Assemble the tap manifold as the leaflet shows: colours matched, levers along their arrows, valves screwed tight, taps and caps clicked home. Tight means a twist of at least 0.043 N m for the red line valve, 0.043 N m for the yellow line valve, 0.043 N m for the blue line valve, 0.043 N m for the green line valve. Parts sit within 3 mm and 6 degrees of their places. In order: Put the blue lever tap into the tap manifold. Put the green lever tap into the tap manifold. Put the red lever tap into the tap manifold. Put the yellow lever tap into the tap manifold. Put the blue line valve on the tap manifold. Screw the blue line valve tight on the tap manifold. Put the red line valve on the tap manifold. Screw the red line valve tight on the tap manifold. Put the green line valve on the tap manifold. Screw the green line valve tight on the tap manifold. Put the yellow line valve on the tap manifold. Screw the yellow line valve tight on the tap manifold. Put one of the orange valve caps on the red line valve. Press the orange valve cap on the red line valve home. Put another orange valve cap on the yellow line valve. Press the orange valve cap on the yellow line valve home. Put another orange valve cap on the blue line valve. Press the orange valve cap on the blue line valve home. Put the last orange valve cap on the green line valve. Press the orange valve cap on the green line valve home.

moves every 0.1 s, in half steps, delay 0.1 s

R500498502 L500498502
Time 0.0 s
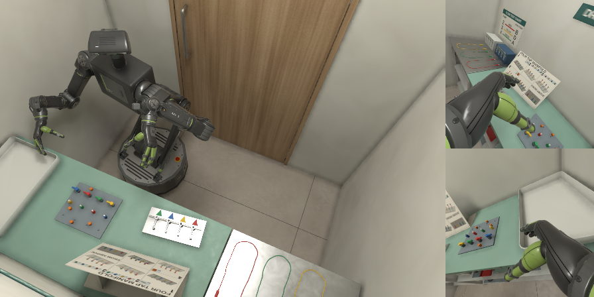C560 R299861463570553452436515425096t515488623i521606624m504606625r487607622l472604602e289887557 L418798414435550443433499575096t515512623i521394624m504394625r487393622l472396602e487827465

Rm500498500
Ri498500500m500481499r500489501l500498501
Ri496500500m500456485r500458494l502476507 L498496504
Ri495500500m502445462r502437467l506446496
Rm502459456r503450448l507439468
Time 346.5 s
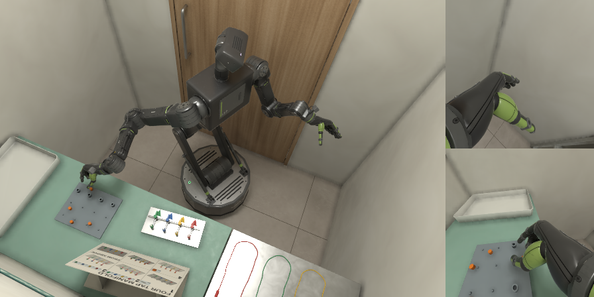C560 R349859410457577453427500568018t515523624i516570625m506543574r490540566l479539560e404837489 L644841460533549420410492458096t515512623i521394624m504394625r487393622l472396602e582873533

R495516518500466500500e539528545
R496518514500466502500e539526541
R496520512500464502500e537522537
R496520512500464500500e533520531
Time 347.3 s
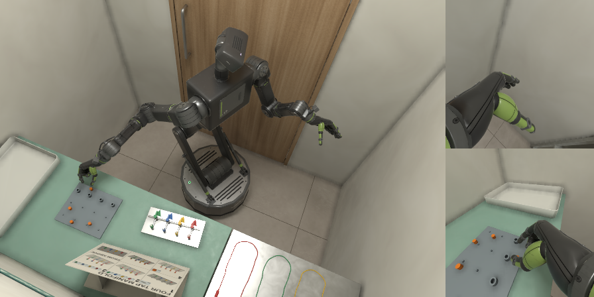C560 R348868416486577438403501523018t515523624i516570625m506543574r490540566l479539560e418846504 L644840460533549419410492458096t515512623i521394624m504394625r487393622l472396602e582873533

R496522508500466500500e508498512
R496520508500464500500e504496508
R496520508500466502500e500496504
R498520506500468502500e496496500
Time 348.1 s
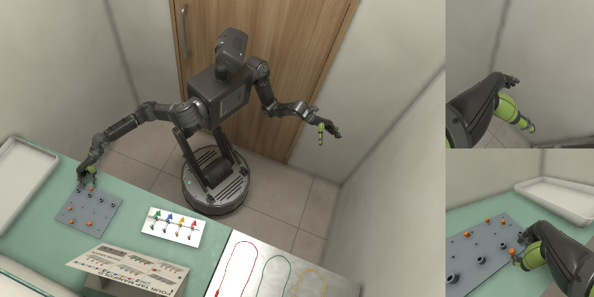C560 R346877418515577438403499476018t515523624i516570625m506543574r490540566l479539560e419846506 L644840460533549419410492458096t515512623i521394624m504394625r487393622l472396602e582874533

hold
Re504508494
hold
hold
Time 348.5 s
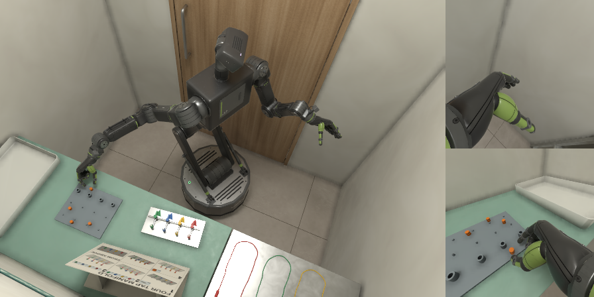C560 R346877418516577438403500475018t515523624i516570625m506543574r490540566l479539560e420848504 L644840460533549419410492458096t515512623i521394624m504394625r487393622l472396602e582873533

hold
R504510490t500501500i500499500
R505522480t500507499i500493499m500500499r500500499l500500499
R507522478500498500500t500502500i500498500m500501500r499500500l500499500
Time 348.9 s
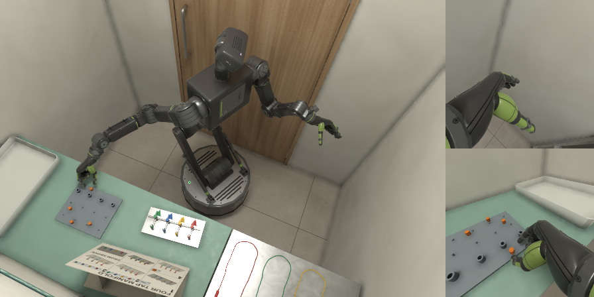C560 R346878418516577438403500475018t515523624i516570625m506543574r490540566l479539560e420849503 L644840460533549419410492458096t515512623i521394624m504394625r487393622l472396602e582873533

R507516484t501508498i501492498m500500498r500500498l500500499
R504508490t500501500i500499500m500500501r500500501l500500501
R504502496t500507499i500493499m500500499r500500499l500501499
Rt500499501i500501501m500500501r500500501l500500501
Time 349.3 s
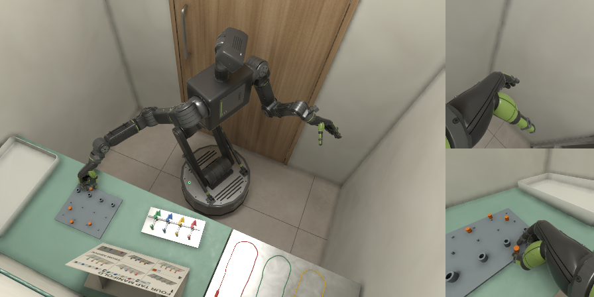C560 R347882414516577438403500474008t516530623i516563624m506543573r490540565l479539559e420851501 L644840460533549419410492458096t515512623i521394624m504394625r487393622l472396602e582873533

R502498500t500507499i500494499m500500498r500500498l500500498
Rt500496501i499505501m500500501r500500501l500500501
hold
Rt499494501i499506501
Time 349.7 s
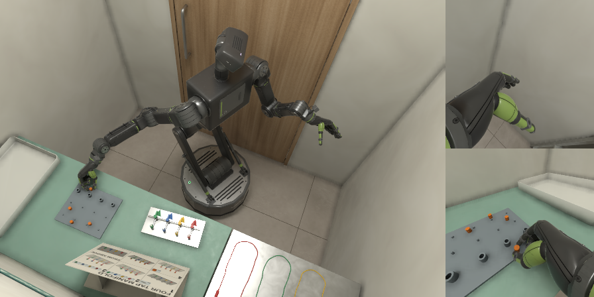C560 R347882414516577438403500474005t515533623i516561625m506543573r490540565l478539558e420851501 L644840460533549419410492458096t515512623i521394624m504394625r487393622l472396602e582873533

Rt499495501i500502500l501500500
Rt499503501i500495500
Rt499505500i500495500
R502498498i500495500
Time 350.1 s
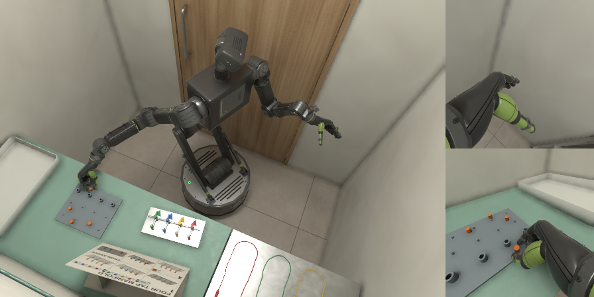C560 R347882414516577438403500474010t515529625i515564625m506544574r490540566l479539560e420851501 L644840460533549419410492458096t515512623i521394624m504394625r487393622l472396602e582873533

Rt500507499i501495500
R502500498t500505500i501495500
Rt500501500i500498500
Rt500504498i500495498m500500499r500500499
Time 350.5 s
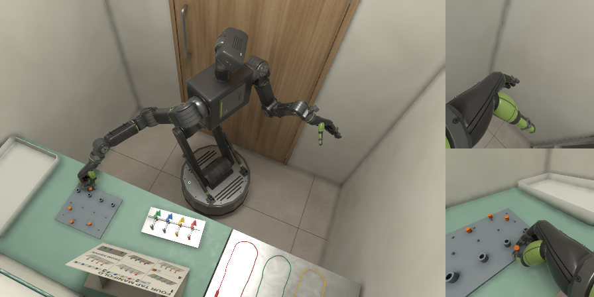C560 R347882414516577438403500474003t515533625i516560626m506544574r490540566l479539560e420851500 L645840460533549419410492458096t515512623i521394624m504394625r487393622l472396602e582873533

Rt500509496i501490496m500500497r500500497l500500497
R502498498t500511496i502489496
R502492498t500507498i501495498m500500497r500500497
R502484500t500505499i501497499m500500497r500500497l501501498
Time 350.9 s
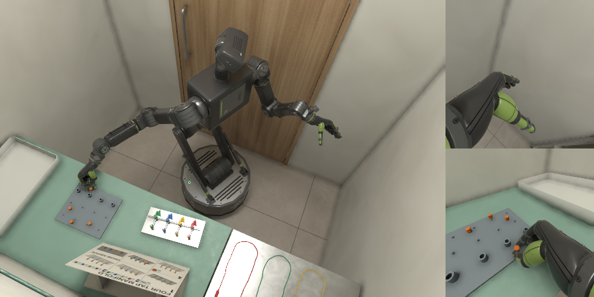C560 R347882414516577438403500474002t515533624i516558625m507544572r490540564l479539557e420851500 L645840460533549419410492458096t515512623i521394624m504394625r487393622l472396602e582873533

R502478500m500500497l501501498
R502476500m500500497r500501497l500500498
R502482498i500495499m500500497l500500498
R502490500
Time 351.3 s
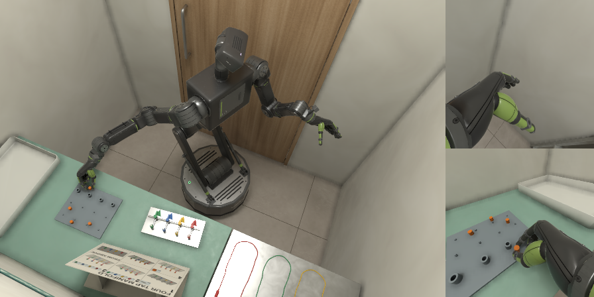C560 R347878414516577438403500474003t515534624i516559625m507544568r490540560l479540555e419850501 L644840460533549419410492458096t515512623i521394624m504394625r487393622l472396602e582873533

hold
R502496500
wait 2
R520486491500494500500
R541474479500488500500e508512496
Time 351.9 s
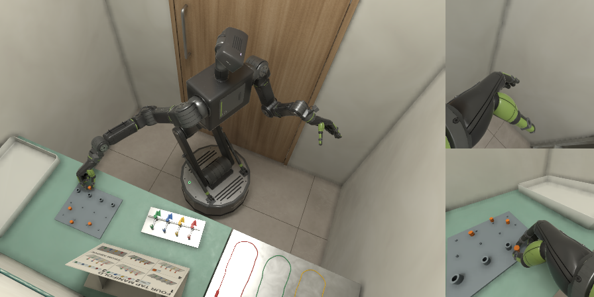C560 R347878414516577438403500474003t515534624i516559626m507544566r490541559l479540554e419849501 L644840460533549419410492458096t515512623i521394624m504394625r487393622l472396602e582873533

R565470466502482500500e514522490
R583472457500476500500e512516492
R592476451500474500500t501506499r500501499
R596480449500472500500t501507498i501493497m500500499l500501499
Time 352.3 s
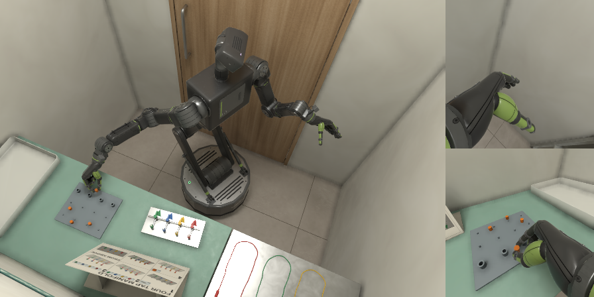C560 R360872407524577441407500462003t515534624i516559626m507544566r490541559l479540554e421852500 L644840460533549419410492458096t515512623i521394624m504394625r487393622l472396602e582873533

R598482449500472500500t501508498i501492497m500501498r500501498
R598480447500472498500t502509497i502491497l500501498
R598482447500472498500t502511497i502490497m500501498r500501498
R598484447500470500500t502512496i502489496m500500498
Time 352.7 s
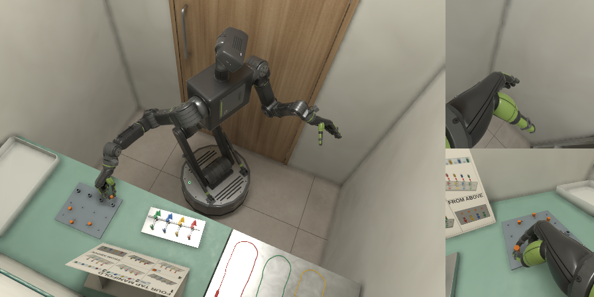C560 R378869398534577446415500447003t515534624i516559625m507545565r490542558l478541553e421853499 L645840460533549419410492458096t515512623i521394624m504394625r487393622l472396602e582873533

R598486447500472500500
R598486447500472498500i501488496
R598488449500472498500t501509497i501490497
R598488447500472500500t501508498i501492498r499501499
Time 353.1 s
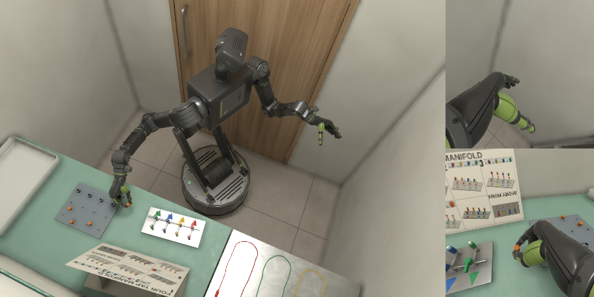C560 R399866387545577455428500430002t516535624i516559625m507545563r490543556l478542551e419854493 L645840460533549419410492458096t515512623i521394624m504394625r487393622l472396602e582873533

R596488447500474500500t500506498
R598488447500472500500t500504499i501495498m500500501r499500500
R598490449500472500500m500500502r500499501l501500501
R600490447500472500500r500499502
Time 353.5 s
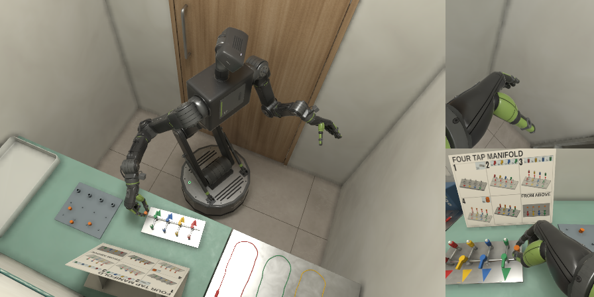C560 R423864375554577467447501416003t515534624i516559625m507545563r490543556l478542551e416855482 L645841460533549419410492458096t515512623i521394624m504394625r487393622l472396602e582873533

R598490447500474500500m500500502
R598492447502474498500t501506498i501494498
R600494447500472498500t501505499i501495499
R598494447500472500500t501506498i501494498
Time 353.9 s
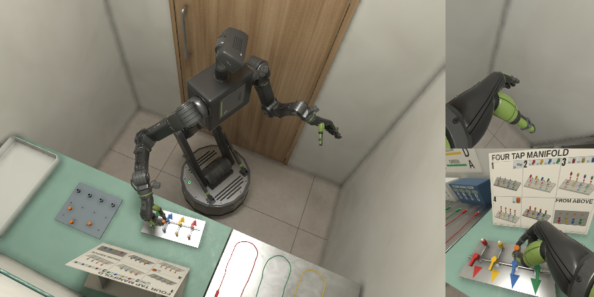C560 R442863365559577477462502407003t515534624i516559625m507545565r490542558l479542552e414855466 L645841460533549420410492458096t515512623i521394624m504394625r487393622l472396602e582873533

R594496451500474500500t501507498i501493498m500500499r500500499
R585500457500476500500t501509497i501491497m500500498r500501499l500500499
R569506466500482500500t501510497i501490497
R547508477498488500500t501511497i501489497m500500498r500501499
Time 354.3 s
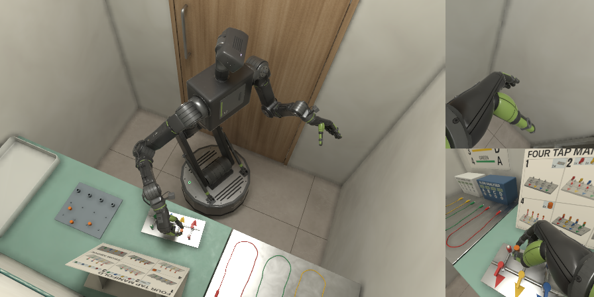C560 R465863353563577492484503401003t516534624i516559625m507545565r490542557l478542552e415853449 L645841460533549420410492458096t515512623i521394624m504394625r487393622l472396602e582873533

R524506489498492498500t501511497i502488496
Rt501509498i502490497r500500499
R502498502t501506498i501494498
Rt500505499i500496499m500500501r500500501
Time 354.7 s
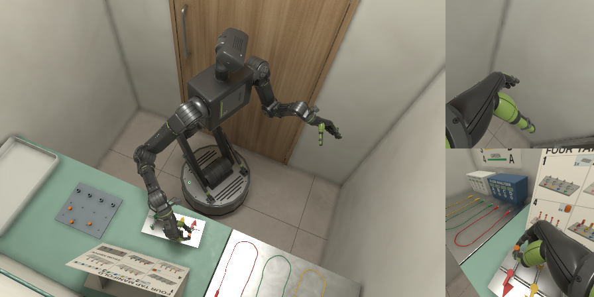C560 R472865350564577496491503400003t516534624i516558625m507545563r490543556l478541551e416852443 L645841460533549420410492458096t515512623i521394624m504394625r487393622l472396602e582873533

Rm500500502r500499501l501500501
Rr500499502
R500496502i501495498m499500502l500499501
hold
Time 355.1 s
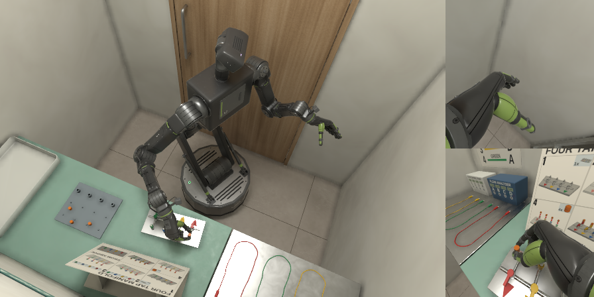C560 R472865350564577496491502400003t515534624i516559626m507545564r490542558l479541552e416852444 L645841460533549420410492458096t515512623i521394624m504394625r487393622l472396602e582873533

hold
hold
R500498504
R498498504
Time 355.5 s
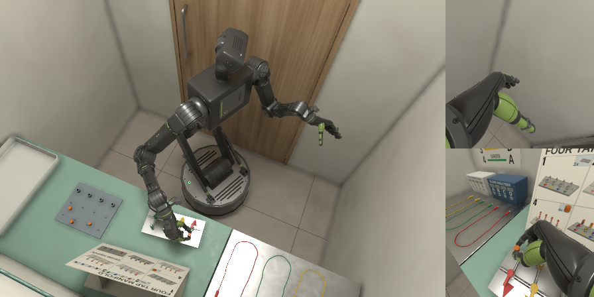C560 R472865350564577496491502400003t515534624i516559625m506545566r490542558l478540553e416852444 L645841460533549420410492458096t515512623i521394624m504394625r487393622l472396602e582873533

hold
hold
hold
R496502504500500502500
R492504504
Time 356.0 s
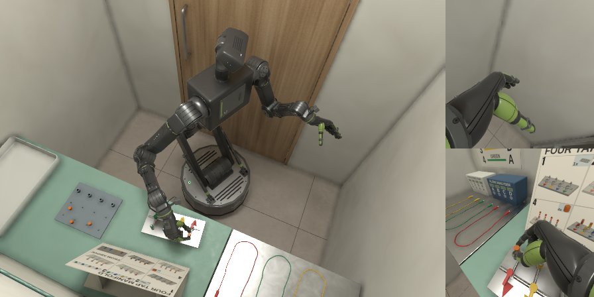C560 R471865350564577496491502400003t515534624i516559625m506545566r490542558l478540553e416852444 L645841460533549420410492458096t515512623i521394624m504394625r487393622l472396602e582873533

R494506504
R498506502
R500508502502500500500
R500510502
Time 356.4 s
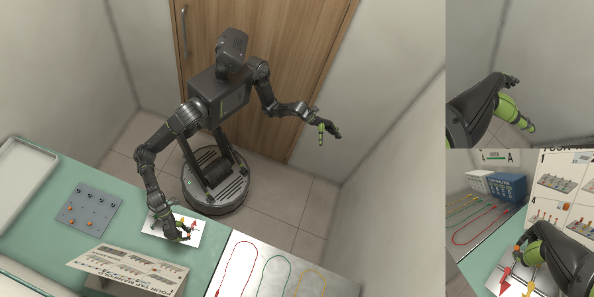C560 R470867350563577496491502400003t515534624i516559625m506545566r490542558l478540553e416852445 L645841460533549420410492458096t515512623i521394624m504394625r487393622l472396602e582873533

hold
R502502502t501505499l501500501
R500498502
hold
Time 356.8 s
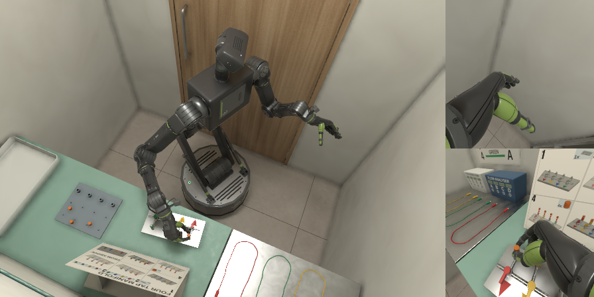C560 R470868350563577497491503400003t516534624i516559625m506545566r490542558l478540553e416853445 L645841460533549420410492458096t515512623i521394624m504394625r487393622l472396602e582873533

hold
hold
Rt500503499i500498499
R502500502t499500500i500500501
Rt500498500i500502500
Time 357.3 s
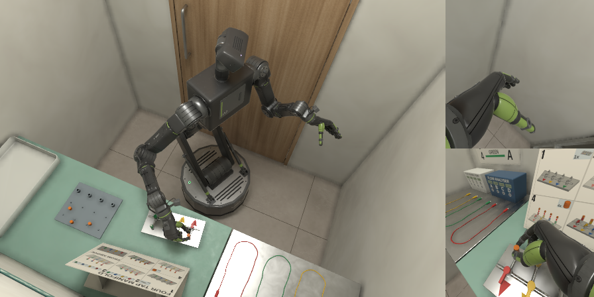C560 R470868350563577497491503401004t516533625i516559625m506545566r490542559l479540553e416853445 L645841460533549420410492458096t515512623i521394624m504394625r487393622l472396602e582873533

Rt500496500i500504500
Rt500490500i499509500m500500502r500500502l500500502
Rm500501503r500498503l500500503
Rt499495500m500499506r500498504l500500503
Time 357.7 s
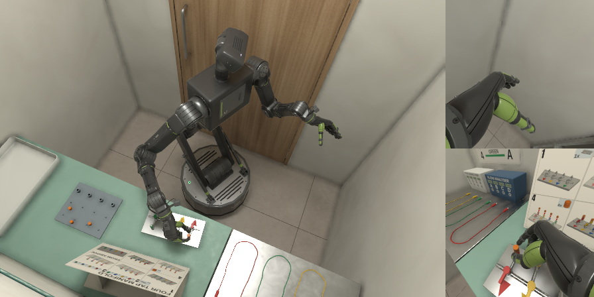C560 R470869350563577497491503401014t516527625i516566626m506545567r490542560l478540554e416853445 L645841460533549420410492458096t515512623i521394624m504394625r487393622l472396602e582873533

Rm500499505r500498503
Rm500499504r500500502l500500502
Rm500500502r500500502
R500490502498500504500m500500502r500500502
R500478502498500510500r500500502
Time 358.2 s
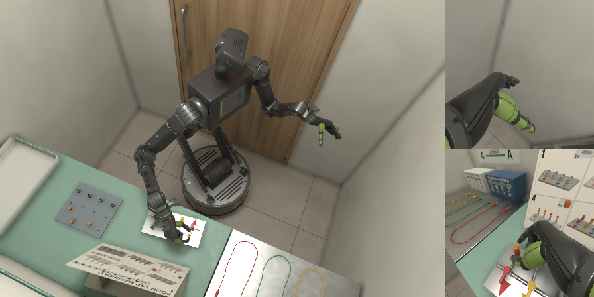C560 R470869350563577497491503401018t515524625i515570626m506544573r490540564l478540558e416853445 L645841460533549420410492458096t515512623i521394624m504394625r487393622l472396602e582873533

R504472510500500514500l500499501
R505476520499500516500
R507484528499500516500
R507490530499500516500l501500501
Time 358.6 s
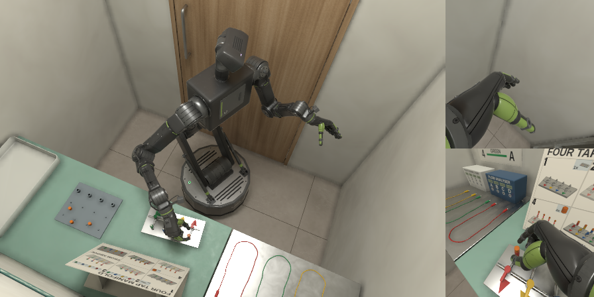C560 R470865351557582496490502400018t515524625i515570626m506543574r490540566l478540559e414850444 L645841460533549420410492458096t515512623i521394624m504394625r487393622l472396602e582873533

R505498524500500512500
R504508512
R502516504
R502522504
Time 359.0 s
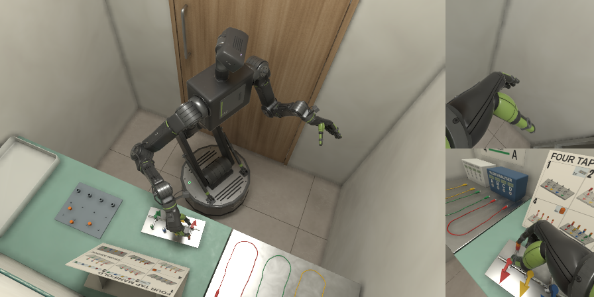C560 R471864356549587495490500400018t515524625i515570626m506544574r490540566l479540560e413849445 L645841460533549420410492458096t515512623i521394624m504394625r487393622l472396602e582873533

R502528504
R502532504i499501500
R504534502i499502500
hold
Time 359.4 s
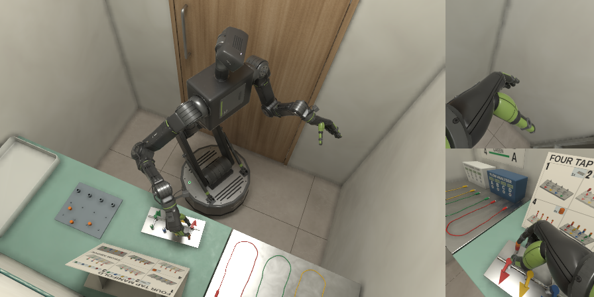C560 R471865356549587492490497401017t515524625i516568625m506544574r490540566l479540560e414850446 L645840461533549419410491458096t515512623i521394624m504394625r487393622l472396602e582873533

Ri498503501
R504532504i498504502
Ri497504502
Ri497505502
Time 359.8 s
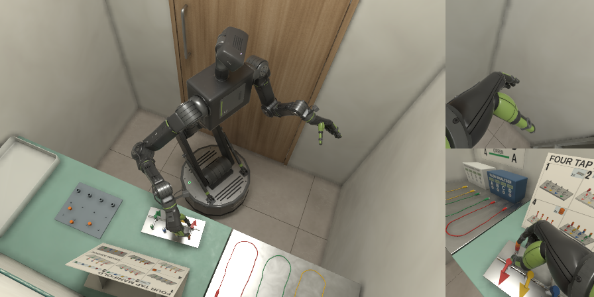C560 R471865356549587492490496401017t515524625i516568624m506544574r490540566l479540560e414851446 L645840461533549419410491458096t515512623i521394624m504394625r487393622l472396602e582873533

hold
Ri497505502
hold
Ri498505501
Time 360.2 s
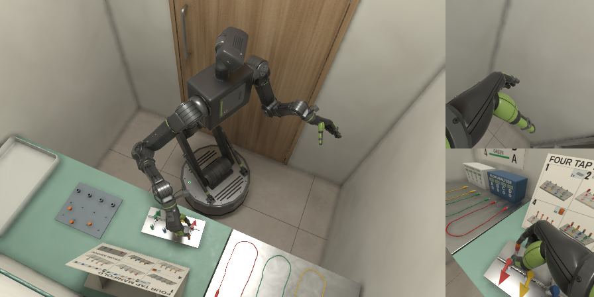C560 R471865356549587491490496401017t515524625i515569625m506544574r490540566l479540560e414851446 L645840461533549419410491458096t515512623i521394624m504394625r487393622l472396602e582873533

Ri498506501
R504536500
R506536498
hold
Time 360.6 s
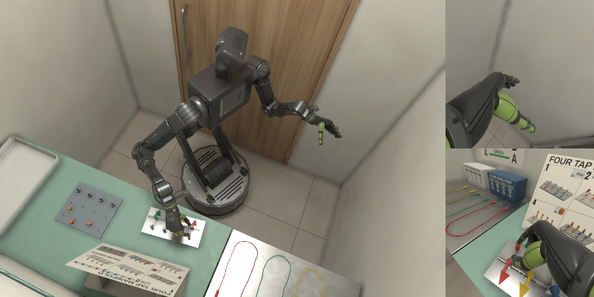C560 R471865356549587491490496401017t515524625i515569625m506544574r490540566l479540560e414851446 L645840461533549419410491458096t515512623i521394624m504394625r487393622l472396602e582873533

Ri497507501
hold
hold
R504526502i497508501
R502518504
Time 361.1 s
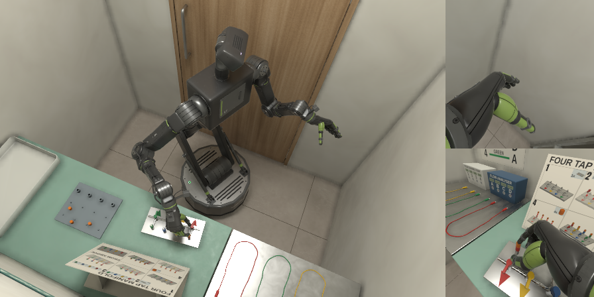C560 R471865356549586491490496401017t515524625i515568625m506544574r490540566l479540560e414851446 L645840461533549419410491458096t515512623i521394624m504394625r487393622l472396602e582873533

R502508504i498508501
R498498504
R486486504506500500500
R470476503504502502500
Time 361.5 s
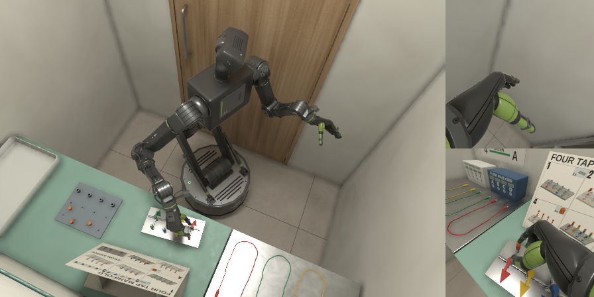C560 R471864356549587494490499400019t515524625i514572626m506544574r490540566l479540560e413850445 L645841460533549419410491458096t515512623i521394624m504394625r487393622l472396602e582873533

R442476508502504504500i501497500
R416486513502508506500i501494499e479488533
R399494517502508508500i501494499
R395498517502508508500
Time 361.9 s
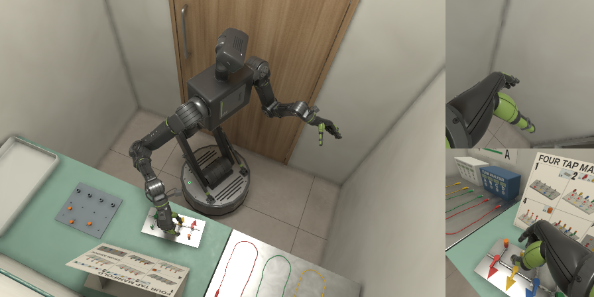C560 R459861357546588494487501401020t515524625i514574626m506544574r490540566l479540560e410848449 L645841460533549420410492458096t515512623i521394624m504394625r487393622l472396602e582873533

R397502515502508508500
R397506515502508508500
R397506515502510508500
R397506515502510508500
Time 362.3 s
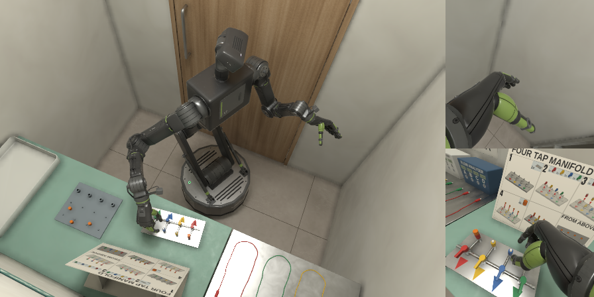C560 R436861360541591493481501402018t515524625i515571625m506544574r490540566l479540560e408847457 L645840460533549419410492458096t515512623i521394624m504394625r487393622l472396602e582873533

R395508515502508508500
R395510515502508508500
R397510515502510508500
R399510515502510508500
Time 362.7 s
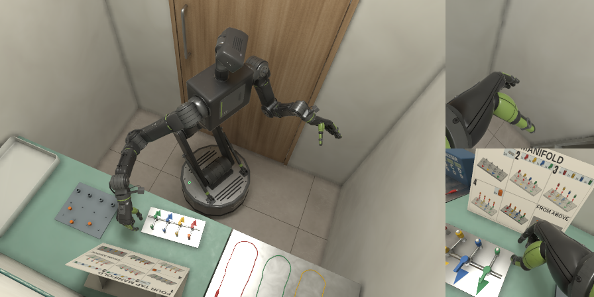C560 R412864363535593491474501403018t515524625i515571625m506544574r490540566l479540560e406845462 L645840460533549419410492458096t515512623i521394624m504394625r487393622l472396602e582873533

R397512515502508508500
R398512513502508508500
R396512513502510508500e486478496
R400514513502510508500
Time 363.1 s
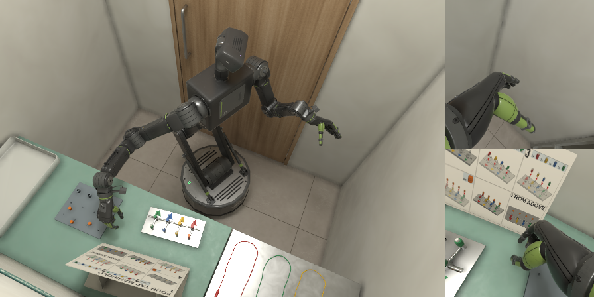C560 R390867366530595491468501405018t515524625i515571625m506544574r490540566l479540560e404842462 L645840460533549419410492458096t515512623i521394624m504394625r487393622l472396602e582873533

R400516513502508508500
R400518513504508508500
R408518511504508508500
R416520509502508508500
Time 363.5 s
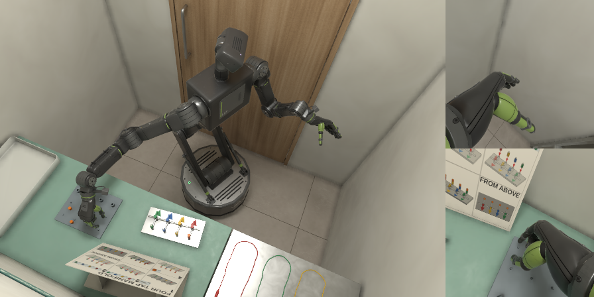C560 R367871368525596491462501407018t515524625i515571625m506544574r490540566l479540560e401837459 L645840460533549419410492458096t515512623i521394624m504394625r487393622l472396602e582873533

R436520506502508508500
R458520503
R480512501
R494504500
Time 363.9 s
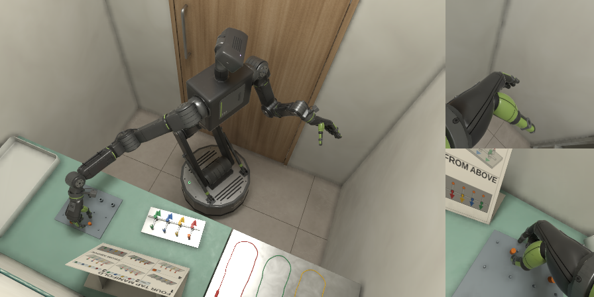C560 R352875370520598491458501409018t515524625i515571625m506544574r490540566l479540560e400833453 L644840460533549419410492458096t515512623i521394624m504394625r487393622l472396602e582873533

R500498500
hold
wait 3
R504498500
hold
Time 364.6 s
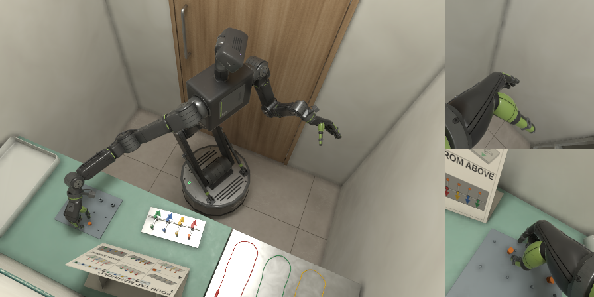C560 R351876370520598491458500409018t515524625i515571625m506544574r490540566l479540560e400833452 L645840460533549419410492458096t515512623i521394624m504394625r487393622l472396602e582873533

hold
hold
R510510500500502500500t500503500i500497500
R516522499t500507499i501493499m500500499r500501499l500500499
